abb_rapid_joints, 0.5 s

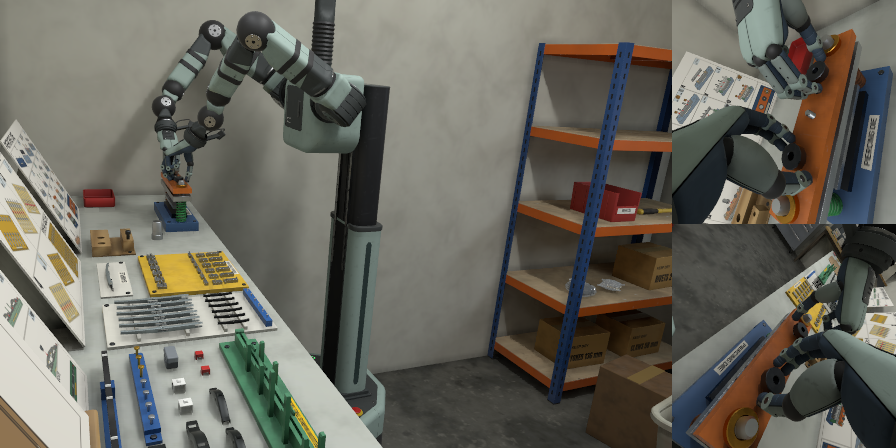R joints 130 16 9 103 -23 -28 -85, 464 -109 140, 0 0 -100, 0 100 0, 32, tips 12 17 104, 19 61 105, 5 61 105, -9 36 46. L joints 126 7 42 116 24 17 -24, 463 -7 139, 0 1 -100, -82 57 0, 34, tips 12 -15 104, 20 -61 105, 5 -62 105, -9 -35 50. Torso joints 802. Base. Camera 733 1627 470, -41 -87 -26, -91 41 8
T_ROB_R: MoveAbsJ [129.6,15.6,9.2,103.5,-22.7,-28.3,-85.4], vmax, fine, tool0;
T_ROB_R: g_MoveTo 31.8;
T_ROB_R: Set_thumb [12.2,16.8,104.5];
T_ROB_R: Set_index [19.1,61.1,105.2];
T_ROB_R: Set_middle [4.8,61.3,105.3];
T_ROB_R: Set_ring [-8.9,36.3,46.4];
T_ROB_L: MoveAbsJ [126.5,6.9,42.2,116.1,24.1,17.5,-23.7], vmax, fine, tool0;
T_ROB_L: g_MoveTo 34.0;
T_ROB_L: Set_thumb [12.0,-14.6,104.4];
T_ROB_L: Set_index [20.1,-60.9,105.5];
T_ROB_L: Set_middle [5.2,-61.6,105.2];
T_ROB_L: Set_ring [-9.1,-35.0,50.0];
Set_torso [801.6];
Set_base [0.0,0.0,0.0];

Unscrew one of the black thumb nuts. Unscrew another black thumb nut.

T_ROB_R: MoveAbsJ [137.5,12.3,15.6,125.1,0.5,18.0,-32.6], vmax, fine, tool0;
T_ROB_R: g_MoveTo 33.2;
T_ROB_R: Set_thumb [12.3,15.6,104.5];
T_ROB_R: Set_index [20.2,62.3,105.2];
T_ROB_R: Set_middle [4.8,62.3,105.3];
T_ROB_R: Set_ring [-8.8,33.3,55.0];
T_ROB_L: MoveAbsJ [121.3,10.6,32.6,96.7,-4.9,-27.3,-84.1], vmax, fine, tool0;
T_ROB_L: g_MoveTo 33.2;
T_ROB_L: Set_thumb [13.0,-16.6,104.4];
T_ROB_L: Set_index [20.1,-62.0,105.5];
T_ROB_L: Set_middle [5.2,-62.2,105.0];
T_ROB_L: Set_ring [-8.9,-33.8,55.0];
Set_base [-0.1,0.0,0.0];
